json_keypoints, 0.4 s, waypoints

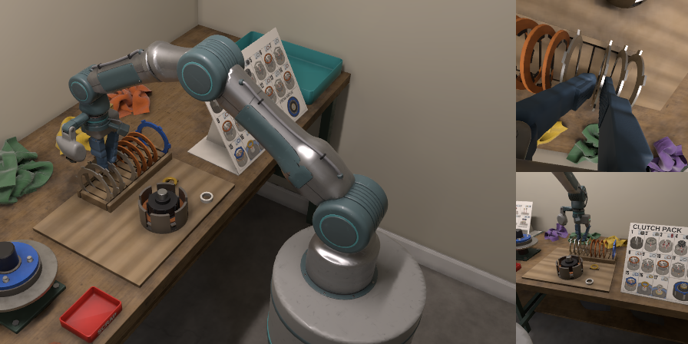R 685 195 115, -1 0 -100, -27 96 0, 11. Base. Camera -407 745 1108, 52 -55 -65, -69 -72 5
{"arm": {"points": [685.9, 195.5, 234.9, 689.4, 180.5, 114.9, 681.0, 210.3, 114.9]}, "base": [0.0, 0.0, 0.000]}

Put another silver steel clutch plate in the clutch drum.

{"arm": {"points": [686.2, 192.9, 233.6, 688.4, 183.3, 113.6, 683.0, 202.5, 113.6]}}
